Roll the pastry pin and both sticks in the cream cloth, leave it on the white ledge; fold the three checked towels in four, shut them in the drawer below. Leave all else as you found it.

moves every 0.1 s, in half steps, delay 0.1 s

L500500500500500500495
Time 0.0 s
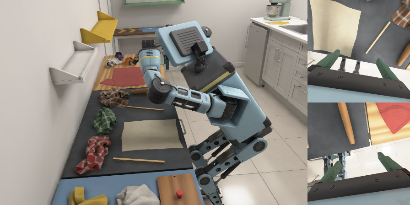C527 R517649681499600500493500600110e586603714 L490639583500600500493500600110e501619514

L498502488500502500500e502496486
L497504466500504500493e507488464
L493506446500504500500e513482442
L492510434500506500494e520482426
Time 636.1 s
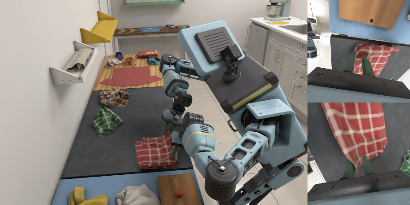C527 R509686524462591485408460493024e517617605 L518686480470595510405471494024e547642398

R510450500503500472503 L504452500502500482500
R504450500503500474500e510474508 L500452500500500482500
R500454500501500476500 L496454500500500482500
R496460500501500476500 L492460500502500482500
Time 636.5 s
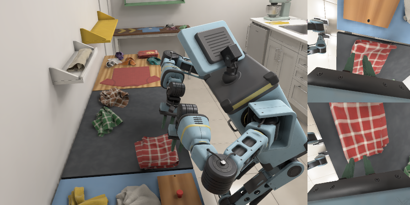C527 R510675523480597486402479492027e519612607 L518675480484598511401484493024e545637399

R496470500501500478500 L492470500502500482500
R498484500500500488500 L496484500
L500496500
hold
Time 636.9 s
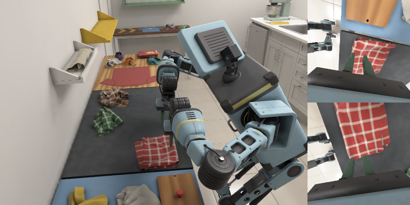C527 R510671523490599486401489492027e519612607 L517671480492599512401492493024e544635401

hold
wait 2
L500500500 B500499500
B501496500
B502491500
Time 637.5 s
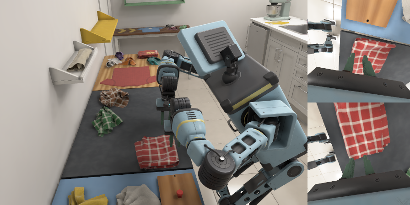C527 R510671524490599487401489492027e519612608 L517671480491599512401492493024e544635401

B504486500
B505482500
B506478500
B507474500
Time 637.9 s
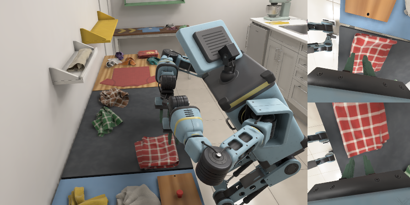C527 R508671530490599487401489492027e516612615 L515671486491599512401492493024e541635409

B508471500
B508468500
B509466500
R500500500 B510465500
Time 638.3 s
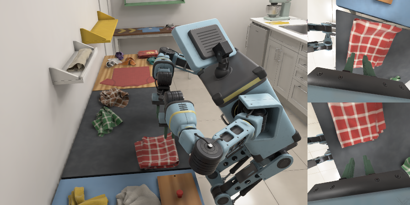C527 R502671545490599486401489492027e512612629 L510671501491599512401492493024e537635422

B510464500
B510464500
B510464499
B509464499
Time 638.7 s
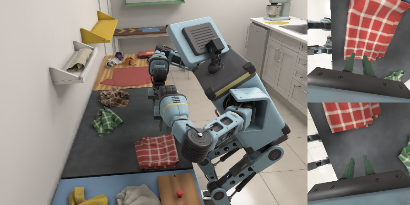C527 R497671559490599486401489492027e506612645 L505671515491599512401492493024e531635438

B509466500
B509468500
B508471500
B507474500
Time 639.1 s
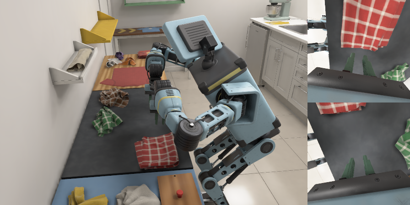C527 R492671574490599486401489492027e501612659 L500671530491599512401492493024e526635452

B506477500
B505481500
B504486500
L500500498 B503490500
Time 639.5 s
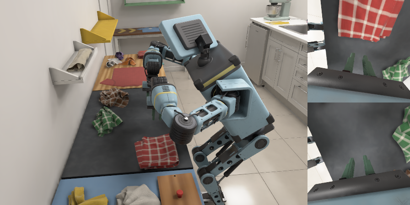C527 R489671583490599486401489492027e498612668 L497671540491599512401492493024e523635461

B502494500
hold
hold
hold
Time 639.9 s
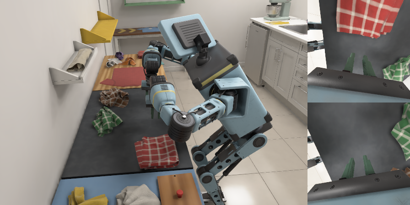C527 R488671585490599486401489492027e498612669 L496671542491599512401492493024e522635462

R492500504500514498500 L490500502498512500503
R482500510500528496500 L480500504496524500500
R472500513500534496500 L472500503496528500500
R468500513502534496500 L468500503496528500500
